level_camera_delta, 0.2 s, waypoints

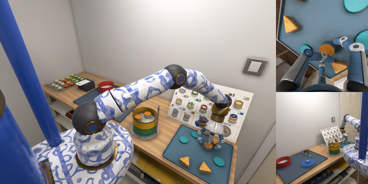R 369 610 495, -17 95 -28, 51 32 80, 54, tips 0 23 113, 36 20 146, -36 21 146. Base. Camera 648, 0 50 87, 100 0 0

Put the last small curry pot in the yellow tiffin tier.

R500500500500500500499t500500503i498499500m502498500 B500500500
